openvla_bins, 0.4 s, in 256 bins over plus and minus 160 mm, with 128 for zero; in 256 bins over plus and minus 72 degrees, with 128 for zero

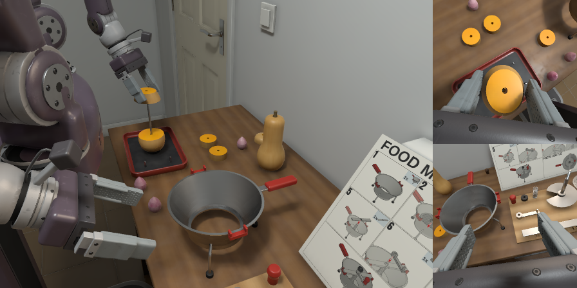R -114 110 470, 78 30 55, 34 53 -78, 94. L -197 -146 939, 48 83 29, -36 49 -79, 65. Base. Camera 574, 0 -85 -52

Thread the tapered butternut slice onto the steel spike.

128 128 128 128 128 128 255 128 163 149 128 128 128 173 128 128 128
